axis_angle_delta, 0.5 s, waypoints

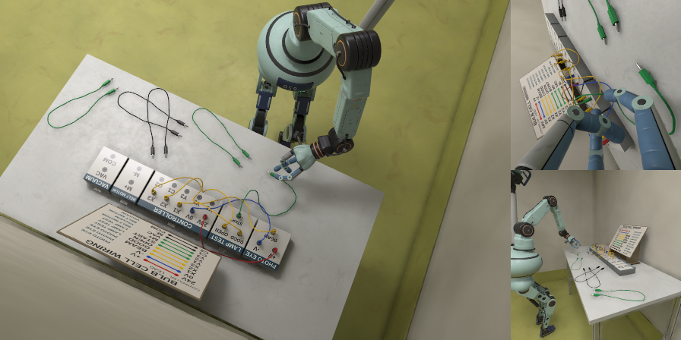R 460 -61 113, 36 -77 -53, 42 64 -64, 33, tips 0 28 102, 19 12 146, -20 12 147. Base. Camera 933 -253 1531, -31 8 -95, -9 99 11

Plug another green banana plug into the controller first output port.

position: -0.1 0.5 -1.3; rotation: 0.35 -0.62 -0.70 34.8; gripper: 3.4; thumb: 0.0 0.0 0.0; index: 0.1 0.0 0.0; middle: 0.0 0.0 0.0
